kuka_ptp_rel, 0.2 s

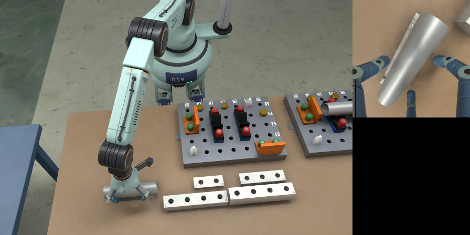R joints 20 57 57 2 59 -21, 606 -235 45, 1 -1 -100, 100 -2 1, 85, tips 0 -51 147, 44 25 146, -44 25 146. Torso joints 282. Base. Camera 982 -89 961, -59 4 -81, 10 99 -3

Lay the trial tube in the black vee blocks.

PTP_REL {A1 -0.02, A2 0.83, A3 -0.25, A4 0.02, A5 -0.57, A6 -0.01}
